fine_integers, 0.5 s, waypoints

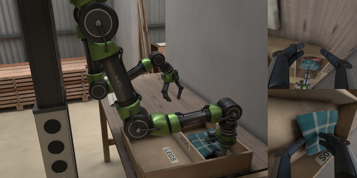R 534 -208 61, 4 63 -77, -3 77 63, 34, tips 0 -26 145, 12 25 146, -12 25 146. L 496 143 161, 4 -24 -97, 99 14 0, 44, tips 0 31 145, 12 -30 147, -12 -30 147. Base. Camera -14 -1011 685, 23 91 -35, 97 -26 -4
53372,-20829,6141,-281,29152,10413,3426,0,-2647,14540,1152,2489,14632,-1152,2488,14640,49561,14285,16059,19284,22257,-2351,4394,0,3107,14543,1151,-2969,14657,-1152,-3026,14697,0,0,0

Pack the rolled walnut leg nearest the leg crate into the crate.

53404,-22730,7980,-235,29763,8001,3387,0,-2623,14537,1151,2560,14643,-1152,2476,14646,49557,14293,16059,19281,22254,-2356,4403,0,3115,14539,1151,-2966,14667,-1151,-3038,14690,0,1,-1
